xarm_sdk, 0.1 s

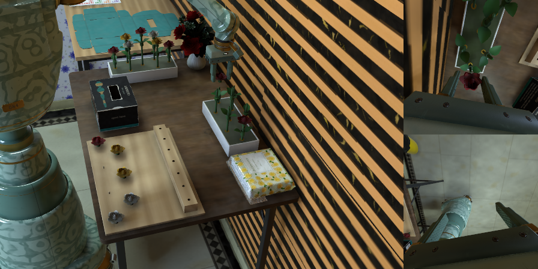R 368 -298 283, 0 0 -100, 0 -100 0, 110. L 201 692 162, -1 -1 -100, -24 -97 1, 48. Base. Camera 1339 -183 1040, -64 45 -62, 55 83 4
right.set_servo_cartesian([367.6, -298.0, 282.9, 180.0, 0.0, 0.1])
right.set_gripper_position(850)
left.set_servo_cartesian([201.4, 692.2, 162.4, 179.6, 0.3, -13.9])
left.set_gripper_position(373)
base.move(0.0, 0.0, 0.0)

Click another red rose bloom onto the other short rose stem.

right.set_servo_cartesian([367.8, -298.1, 282.8, 180.0, 0.0, 0.1])
left.set_servo_cartesian([201.7, 692.4, 142.6, 179.7, 0.1, -13.9])
left.set_gripper_position(283)
